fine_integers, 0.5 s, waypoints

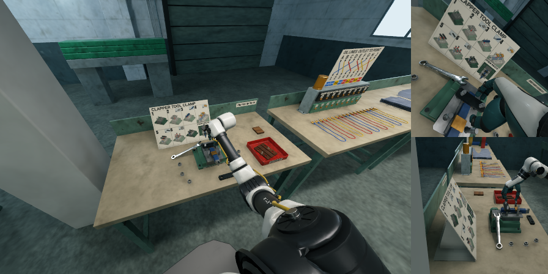R 556 -413 1018, -3 3 -100, 97 -24 -3, 42, tips 15 19 125, 24 75 125, 6 76 125, -10 40 66, -21 39 60. Base. Camera 65 -50 1568, 64 -41 -65, -53 -85 0
55603,-41315,101788,-24378,-19142,38,4177,1493,1850,12452,2405,7486,12530,585,7569,12536,-981,4033,6564,-2110,3885,5995,0,0,0

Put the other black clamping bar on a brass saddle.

43796,-41515,101500,-24731,-19163,8,4170,1504,1768,12454,2409,7488,12528,581,7557,12538,-985,4045,6582,-2075,3871,5990,1,15,0
